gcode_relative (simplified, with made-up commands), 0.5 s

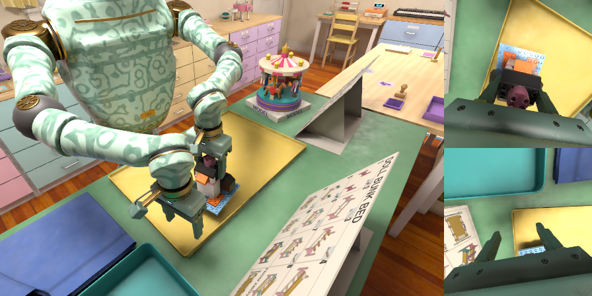R 624 -179 115, -1 1 -100, -97 -23 0, 74. L 545 -28 137, -1 0 -100, -97 -25 1, 64. Base. Camera 928 -334 598, -58 53 -62, 69 73 -1

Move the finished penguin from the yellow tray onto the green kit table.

T2 G91 G1 X0.0 Y0.0 Z0.0 A0.0 B0.0 C0.0 S53.4
M100 (base) 0.0 0.0 -3.6
